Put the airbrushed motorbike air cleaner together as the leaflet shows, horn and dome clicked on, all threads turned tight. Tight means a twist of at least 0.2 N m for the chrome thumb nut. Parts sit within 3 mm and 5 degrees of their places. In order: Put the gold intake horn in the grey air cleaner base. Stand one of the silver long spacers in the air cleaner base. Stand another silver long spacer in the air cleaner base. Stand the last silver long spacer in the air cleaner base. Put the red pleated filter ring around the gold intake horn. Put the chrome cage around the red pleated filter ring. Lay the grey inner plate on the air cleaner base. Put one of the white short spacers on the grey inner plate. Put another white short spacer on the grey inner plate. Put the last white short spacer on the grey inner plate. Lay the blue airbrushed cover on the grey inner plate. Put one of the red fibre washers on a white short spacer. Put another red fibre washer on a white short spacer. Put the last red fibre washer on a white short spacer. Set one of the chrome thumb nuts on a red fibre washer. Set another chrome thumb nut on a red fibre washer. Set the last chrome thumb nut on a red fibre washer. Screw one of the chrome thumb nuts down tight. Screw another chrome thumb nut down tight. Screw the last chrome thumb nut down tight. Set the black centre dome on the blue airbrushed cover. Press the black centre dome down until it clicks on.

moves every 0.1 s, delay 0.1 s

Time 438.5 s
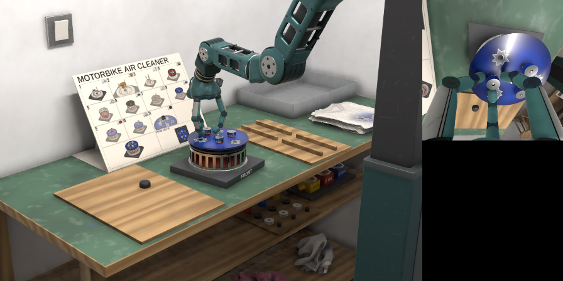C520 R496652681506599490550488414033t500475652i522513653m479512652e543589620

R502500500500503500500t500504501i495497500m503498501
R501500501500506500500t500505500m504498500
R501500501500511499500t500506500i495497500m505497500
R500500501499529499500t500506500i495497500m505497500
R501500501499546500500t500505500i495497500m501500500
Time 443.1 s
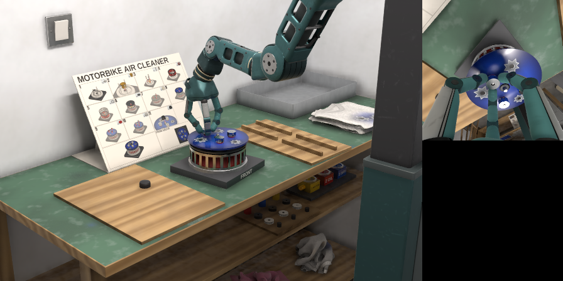C520 R496652681512599496595487472026t500479652i519511652m481511652e543588624

R499500499500441501500t500498500i501501500
R500499499500442500500
R501499499500441500500
R501500499499441500500
R501500499499441500500
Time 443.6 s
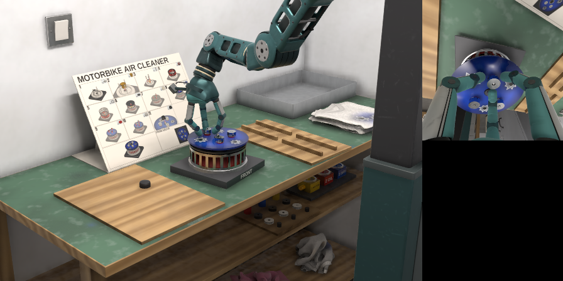C520 R496652681509599509573487567033t500475652i522513653m479512652e539582633

R501500500500442500500
R502500500500442500500
R502499500500441500500
R501499500500442500500
R501499500500442500500
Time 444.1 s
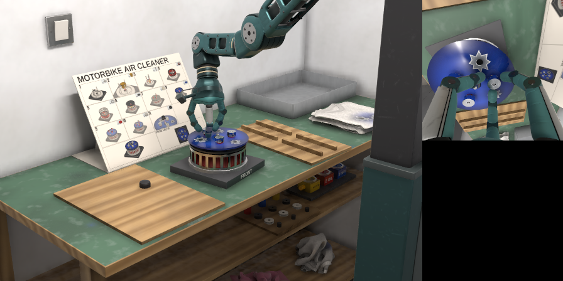C520 R497652681497599512479487597033t500475652i522513653m478512652e532572639

R501500501500441499500
R501500502500441499500
R500500501500441499500
R500500501500442500500
R500500501500442500500
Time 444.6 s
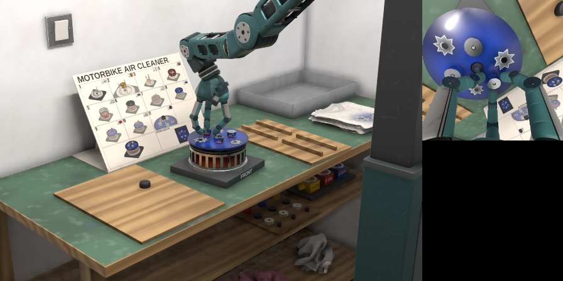C520 R497652681489599505410488541033t500475652i522513653m478512652e528573636

R500500501500441500500
R500500501500441500500
R500500501500441500500
R499501501501442500500
R498501500501442500500
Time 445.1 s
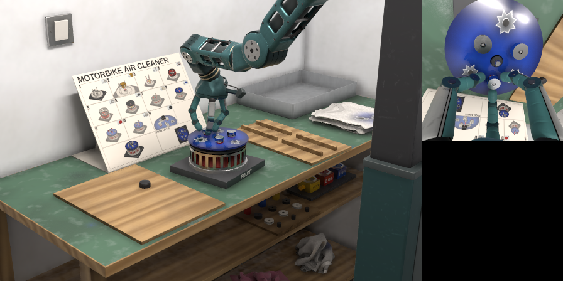C520 R497652682490599491425487435033t500475652i522513653m478512652e533582627

R499500500500442500500
R499500500500441500500
R499501499500441500500
R500502498500444500500
R500501500501463501500
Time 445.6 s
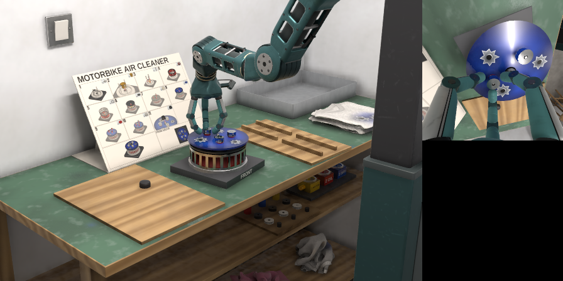C520 R496652681503599487518487403033t500475652i522513653m478512652e540588621

R501501500501484501500
R501500500500497500500
hold
hold
hold
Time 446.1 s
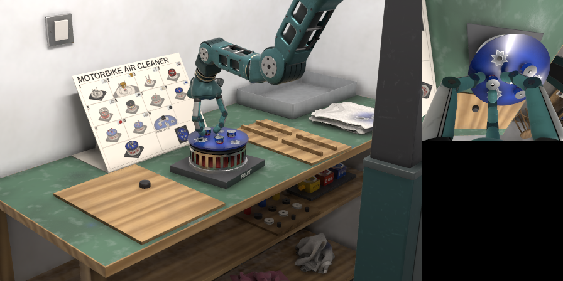C520 R496652681506599490549488414033t500475652i522513653m478512652e543589621

R500500500500501500500t500501500i498499500m501499500
R500500500500502500500t500504500i495497500m504498500
R500500500500505500500
R500500500500511500500t500504500i495497500m504498500
R501500501500529500500t500504500i495497500m504498500
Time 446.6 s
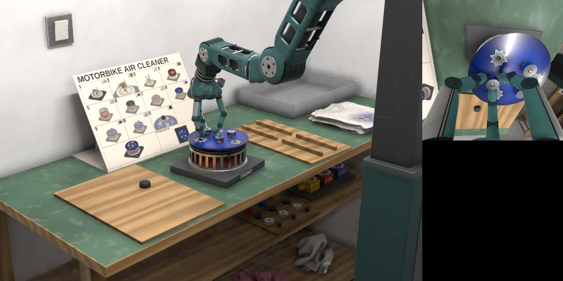C520 R496652681505599489545488411025t500479652i518510653m482511652e543589620

R501500501500547500500t500504500i495497500m504498500
R501500501500556500500t500499501i495497500m499500500
R501500501500559499500t500503499i494497497m507496497
R501501500500559499500t500510495i486492491m515491491
R501500500500559500500t500517491i478488485m523487486
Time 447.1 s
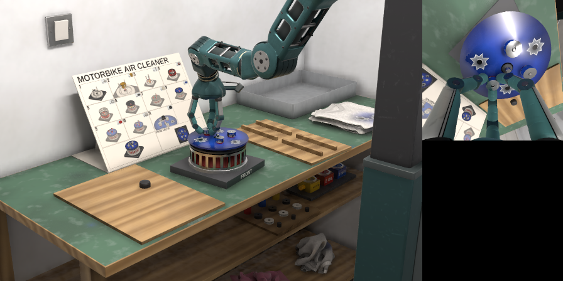C520 R497653681496599488462487408021t500481652i514508653m482510653e538586623

R501500500500559500500t500516491i478487484m524486485
R501499500500559500500t500515492i478487485
R500499500500559500500t500514493
R500499500500559500500
R500499500500560500500
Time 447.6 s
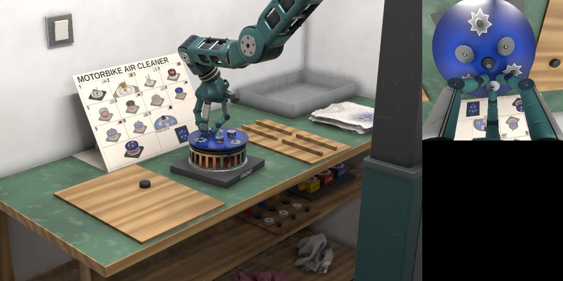C520 R497653681488599499402488485018t500484651i513508652m483510652e530579630

R500499500499560500500
R501498500499559500500
R501498500499559500500
R501499500500560501500i479488486
R501499500500560501500
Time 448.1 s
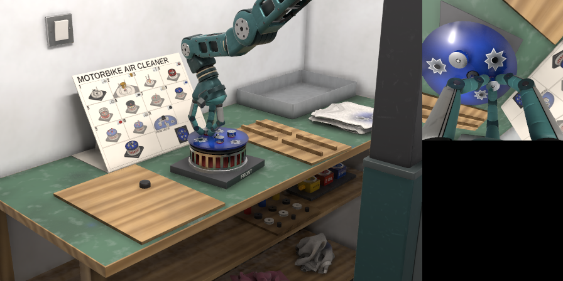C520 R496653680493599510437488577018t500484651i514508652m483510652e528570639

R501499500500559501500
R501499500499559501500
R500499500499560501500
R501499500500560501500
R501499500500560501500
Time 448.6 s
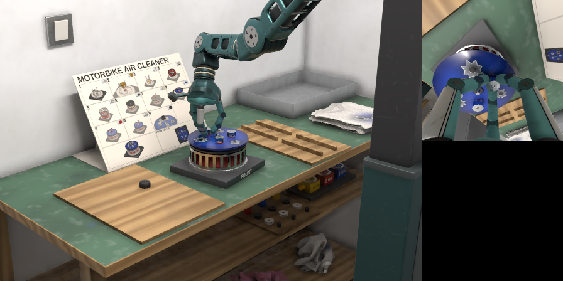C520 R496653681504599512525487596018t500484651i514508652m483510652e534575638

R501499500500560501500
R501499500500559501500i478488486m524488486
R501499500501559501500i478488486m524488486
R501499500501560501500i478489486m524488485
R501499499501560501500i478489486m524488485
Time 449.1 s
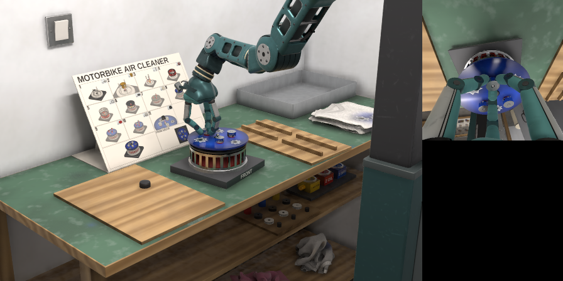C520 R496653682513599502598486517018t500484651i514508652m483510652e541584630

R502499499501559501500i478489486m524488485
R502499498501555501500i478489486m524488485
R501499498501536501500i478489486m524488485
Ri478489486m524488485
Ri478489486m524488485
